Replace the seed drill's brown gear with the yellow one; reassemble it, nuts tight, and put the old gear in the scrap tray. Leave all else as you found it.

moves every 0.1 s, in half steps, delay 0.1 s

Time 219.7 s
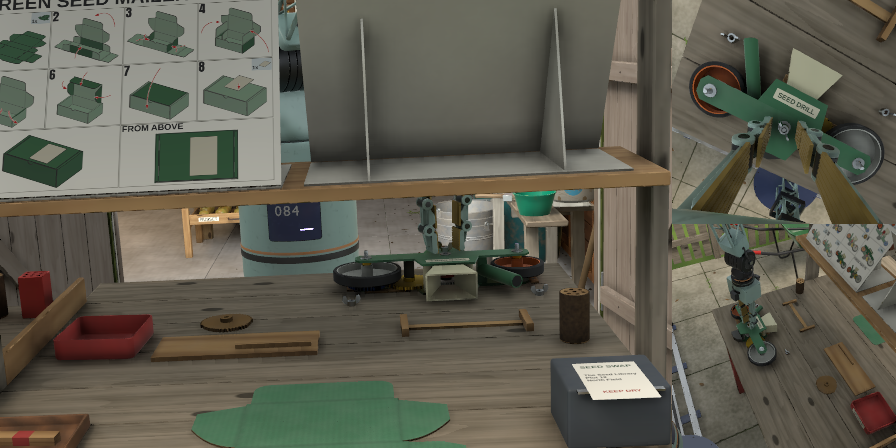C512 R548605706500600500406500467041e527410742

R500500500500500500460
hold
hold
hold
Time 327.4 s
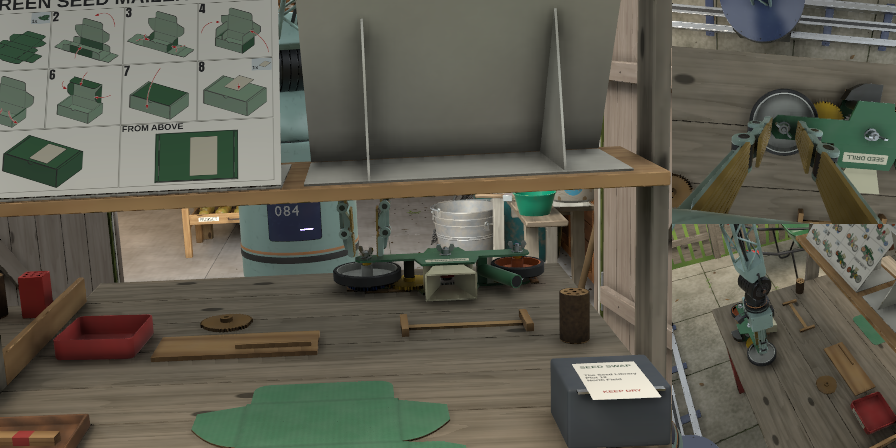C512 R510606707500600500600500500041e502407735

R500500500500422502500
R500500500500422502500
R500500500500422500500
R500500500500422500500
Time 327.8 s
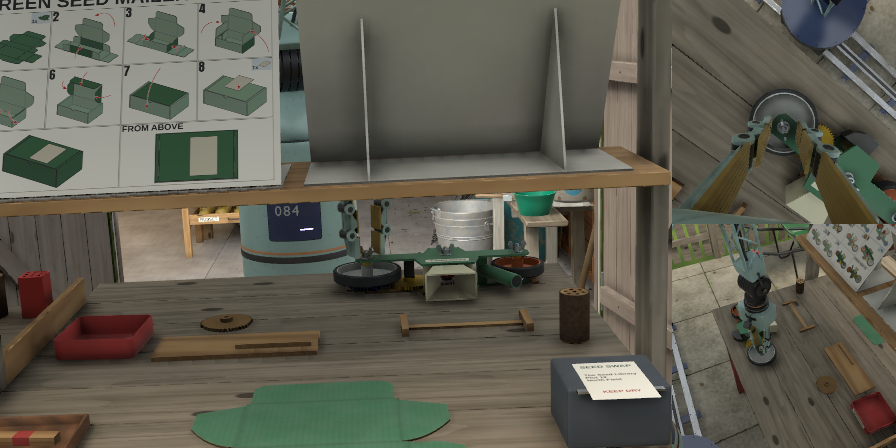C512 R510606707500600500582500557041e502407735

R500500500500422500500
R500500500500424500500
R500500500500424500500
R500500500500422500500
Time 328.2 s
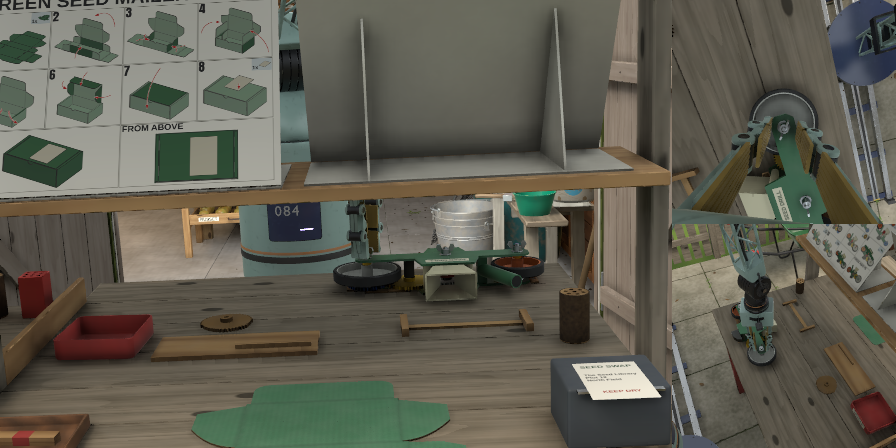C512 R510606707500600500536500593041e502407735

R500500500500422500500
R500500500500422500500
R500500500500422500500
R500500500500422500500
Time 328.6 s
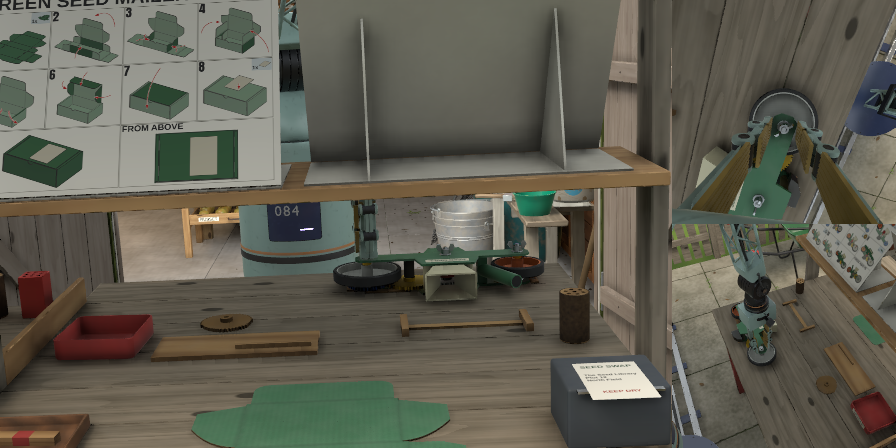C512 R510606707500600500476500597041e502407735

R500500500500422500500
R500500500500422500500
R500500500500424500500
R500500500500424500500
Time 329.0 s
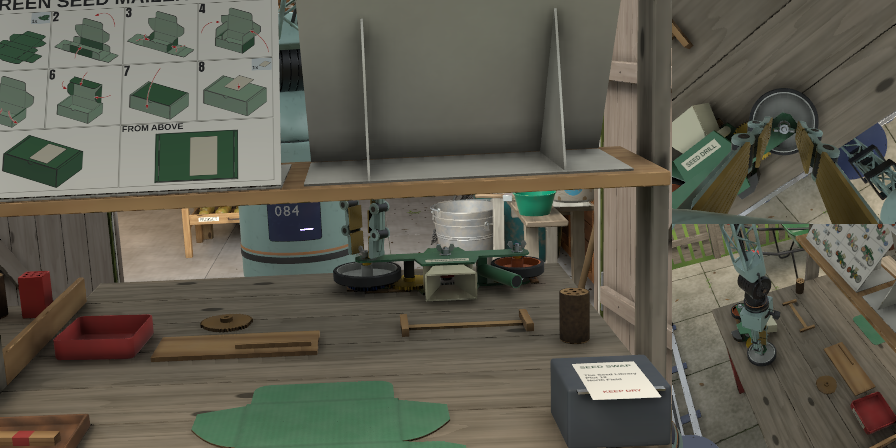C512 R510606707500600500420500561041e502407735

R500500500500422500500
R500500500500422500500
R500500500500422500500
R500500500500432500500
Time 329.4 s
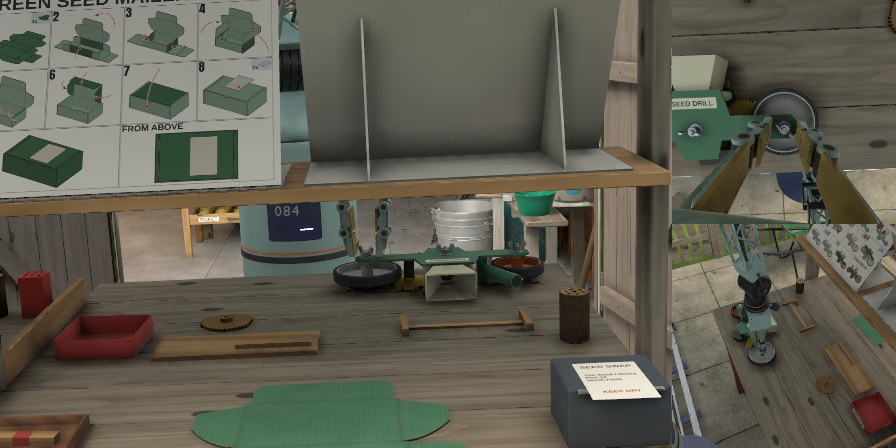C512 R510606707500600500401500512041e502407735

R500500500500464500500
R500500500500490500500
hold
hold
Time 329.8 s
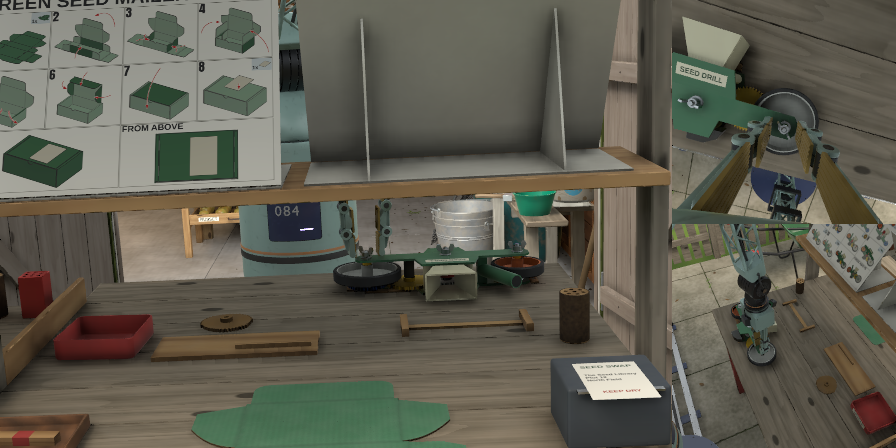C512 R510606707500600500401500487041e502407735

R500500500500502500460
hold
hold
hold
hold
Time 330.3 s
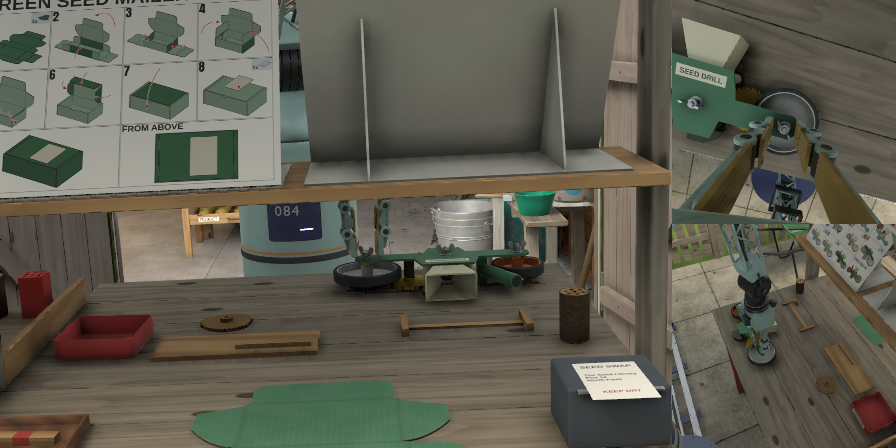C512 R510606707500600500401500488031e502407735

R500500500
hold
hold
R500500500500510500500
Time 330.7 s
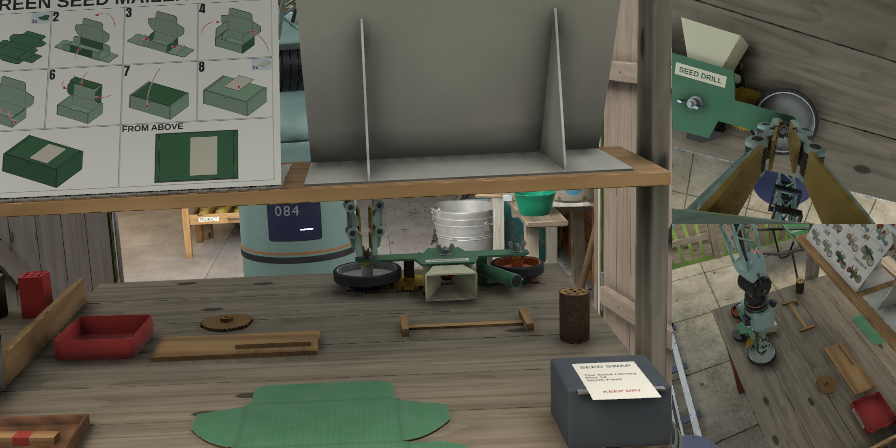C512 R510606707500600500401500488015e502407735

R500500500500540500500
R500500500500568500500
R500500500500580500500
R500500500500582500500
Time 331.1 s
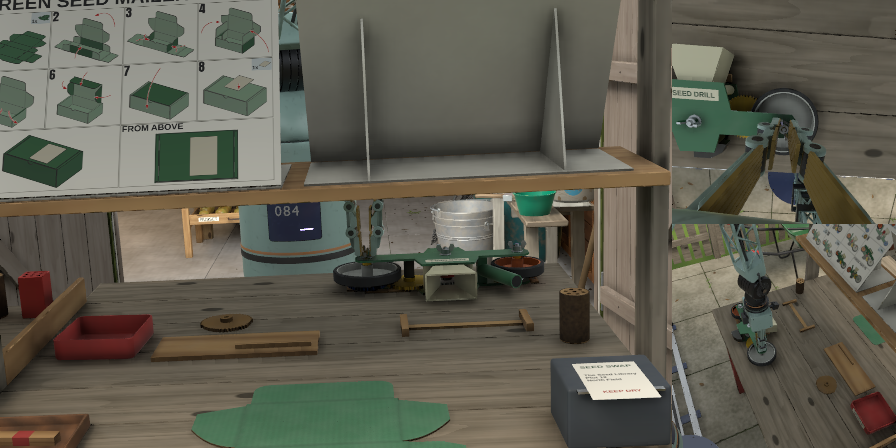C512 R510606707500600500403500524015e502407735

R500500500500580500500
R500500500500580500500
R500500500500580500500
R500500500500582500500
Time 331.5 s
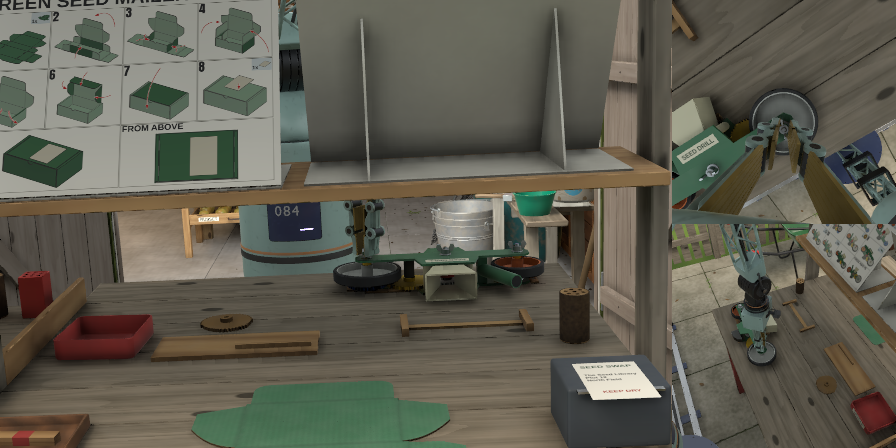C512 R510606707500600500430500571015e502407735

R500500500500580500500
R500500500500580500500
R500500500500580500500
R500500500500580500500
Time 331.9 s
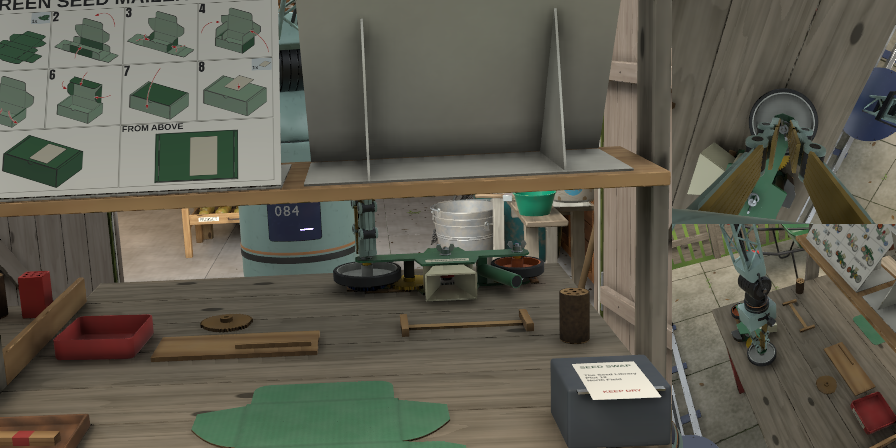C512 R510606707500600500493500600015e502407735

R500500500500582500500
R500500500500582500500
R500500500500580500500
R500500500500580500500
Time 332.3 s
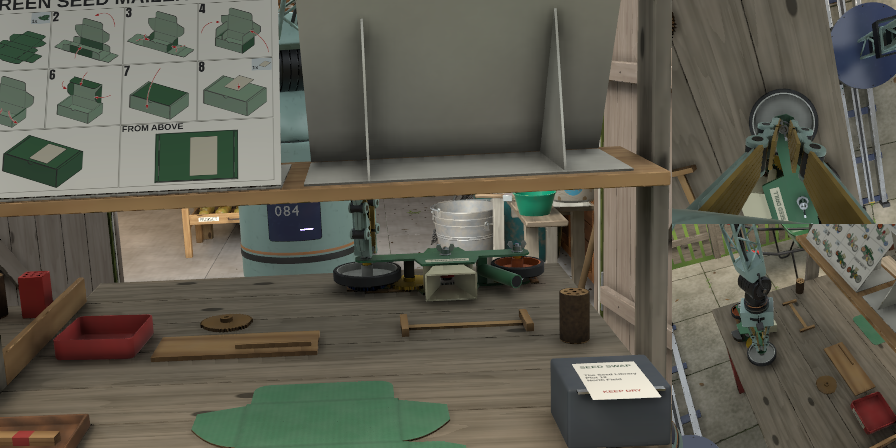C512 R510606707500600500546500589015e502407735

R500500500500580500500
R500500500500580500500
R500500500500580500500
R500500500500580500500
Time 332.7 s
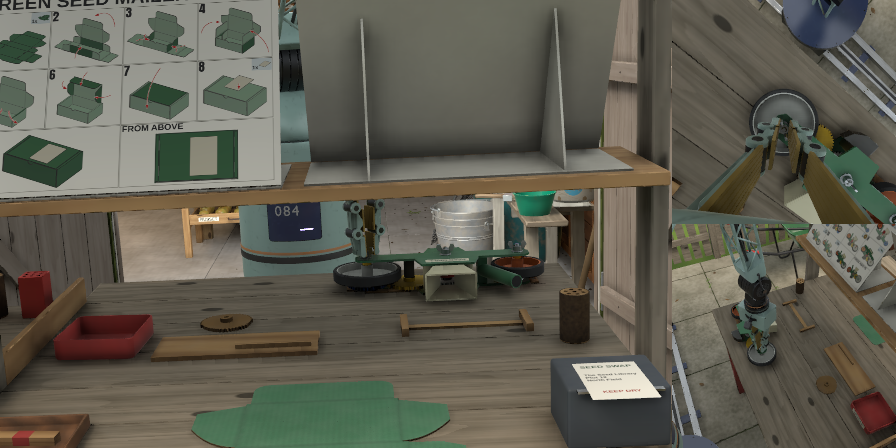C512 R510606707500600500592500538015e502407735

R500500500500580500500
R500500500500580500500
R500500500500580500500
R500500500500580500500
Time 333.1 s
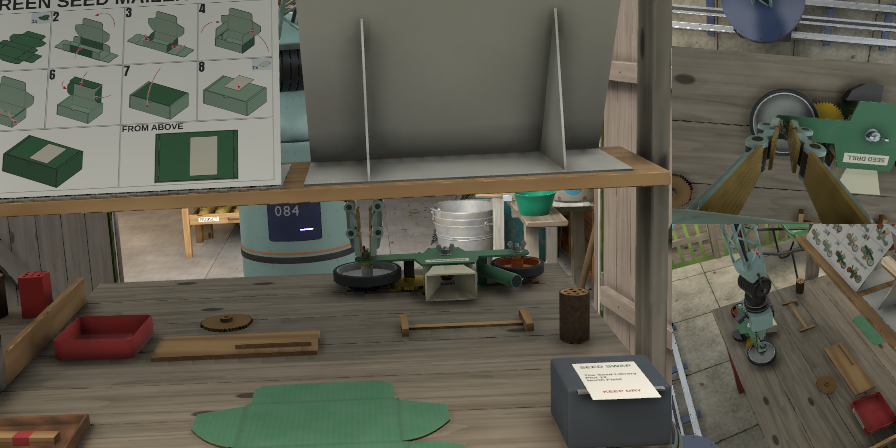C512 R510606707500600500599500485015e502407735

R500500500500580500500
R500500500500580500500
R500500500500582498500
R500500500500580500500
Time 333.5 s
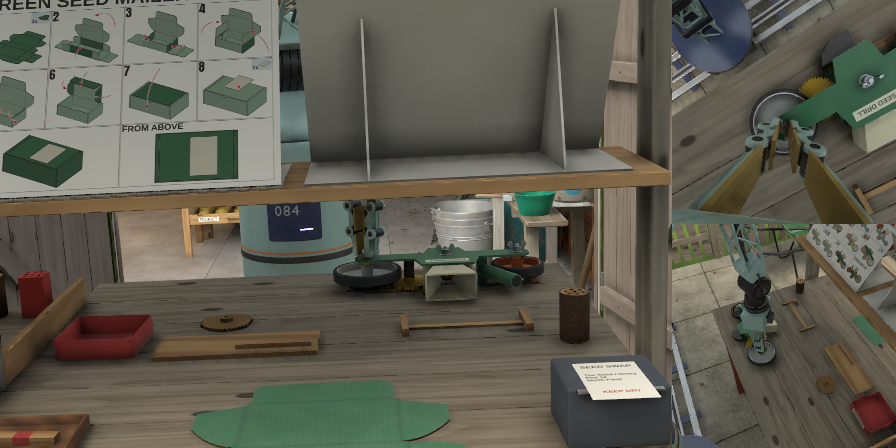C512 R510606707500600500571500430015e502407735

R500500500500580500500
R500500500500582500500
R500500500500580500500
R500500500500580500500
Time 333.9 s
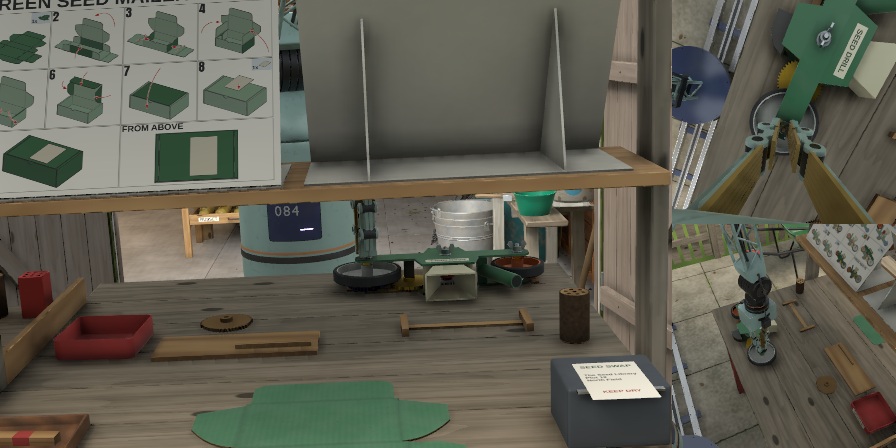C512 R510606707500600500517500401015e502407735

R500500500500582500500
R500500500500582500500
R500500500500580498500
R500500500500582500500
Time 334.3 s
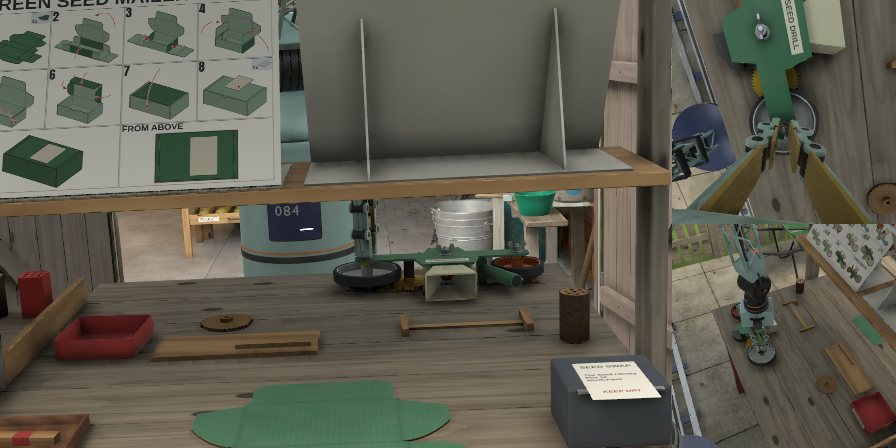C512 R510606707500600500449500414015e501407735

R500500500500580502500
R500500500500572500500
R500500500500540498500
R500500500500512500500
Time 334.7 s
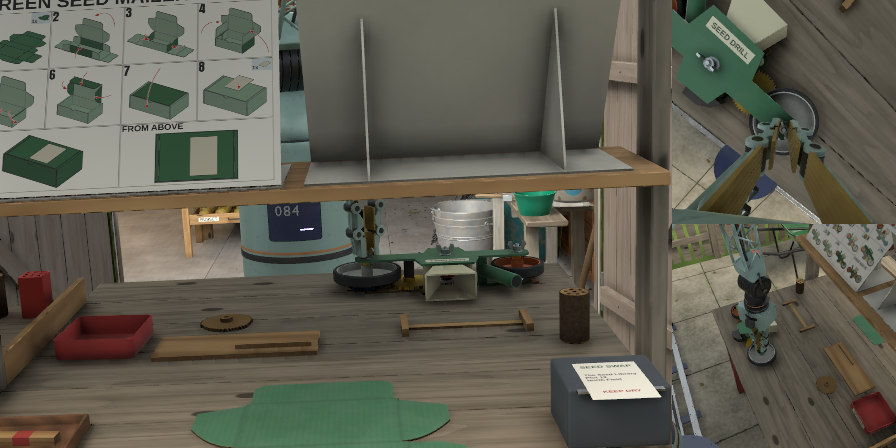C512 R510606707500600500413500450015e502407735

hold
hold
R500500500500494500526
R500500500500486502500
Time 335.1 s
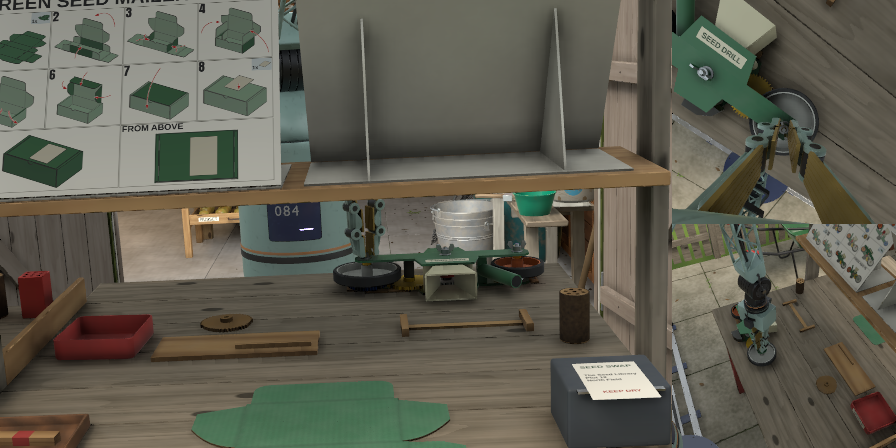C512 R510606707500600500411500455015e502407735

R500500500500474500500
R500500500500460500500
R500500500500444500500
R502500500500430500500
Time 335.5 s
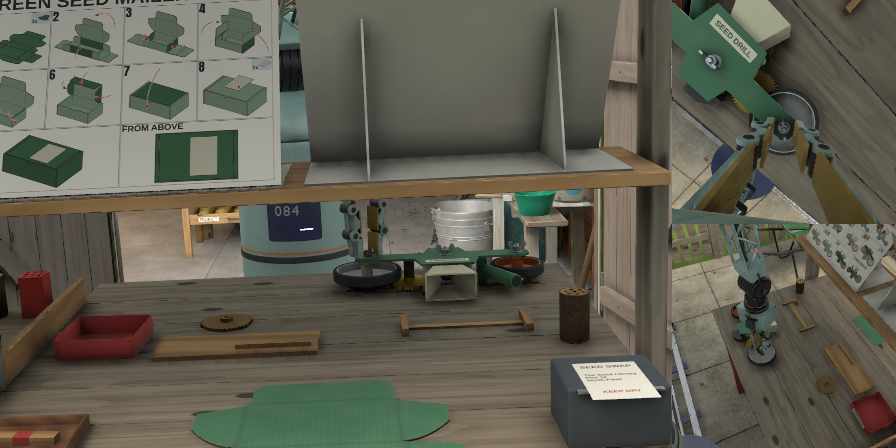C512 R510606707500600500421500438039e502407735

R500500500500422500500
R500500500500420500500
R500500500500422500500
R500500500500422500500
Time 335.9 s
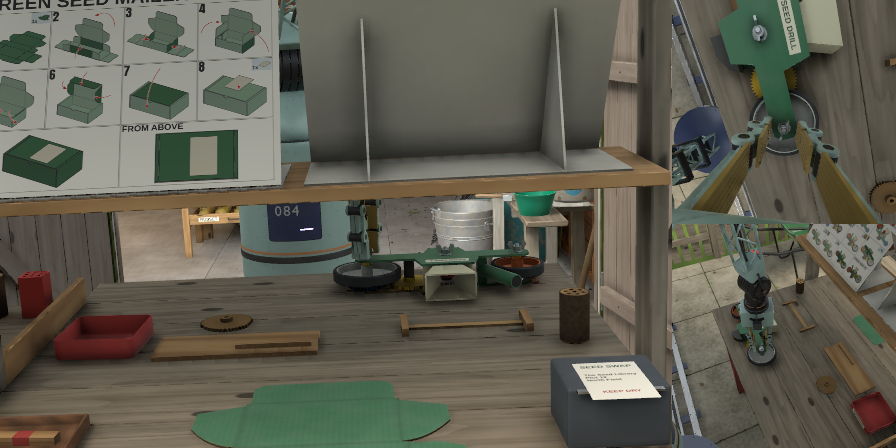C512 R510606707500600500468500405041e502407735

R500500500500424500500
R500500500500424500500
R500500500500422500500
R500500500500422500500
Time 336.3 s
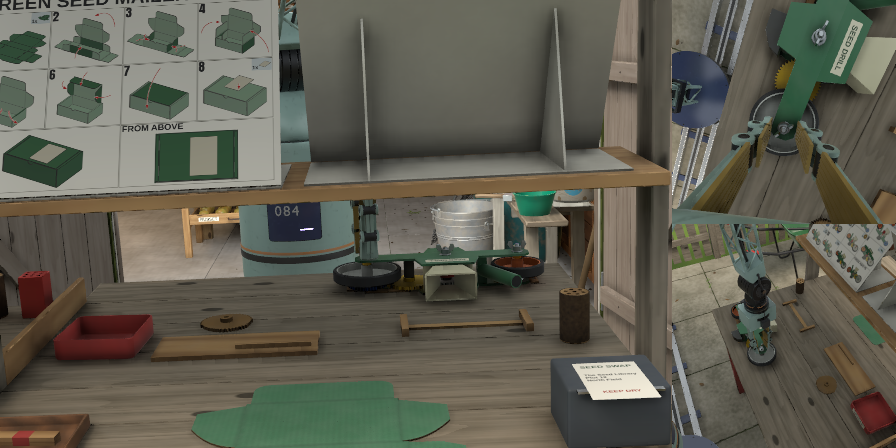C512 R510606707500600500534500406041e502407735

R500500500500422500500
R500500500500422500500
R500500500500424500500
R500500500500422500500
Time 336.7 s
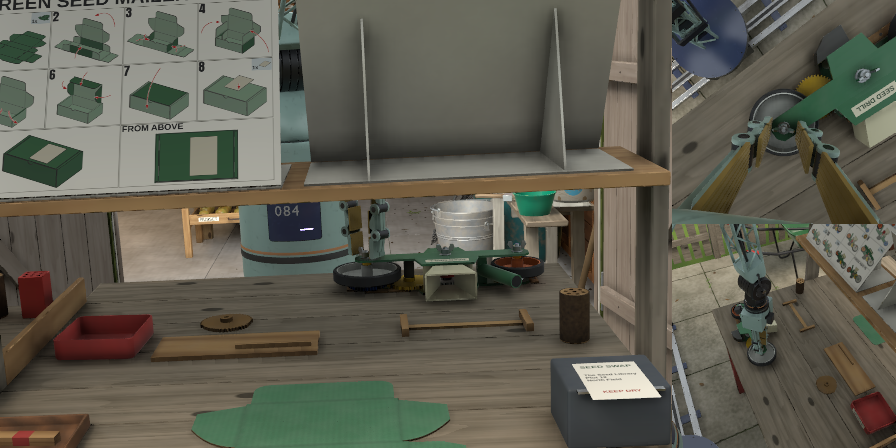C512 R510606707500600500582500442041e502407735

R500500500500422502500
R500500500500424502500
R500500500500422500500
R498500500500422500500
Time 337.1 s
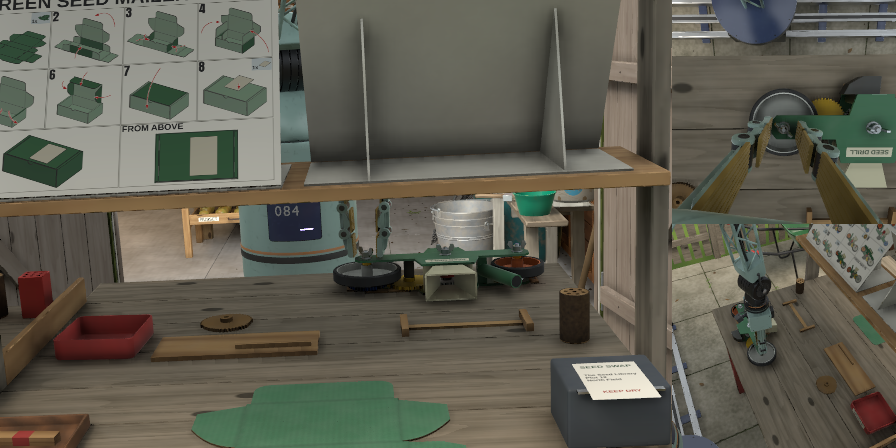C512 R510606707500600500600500491041e502407735

R500500500500424500500
R502500500500424500500
R500500500500422500500
R500500500500422500500
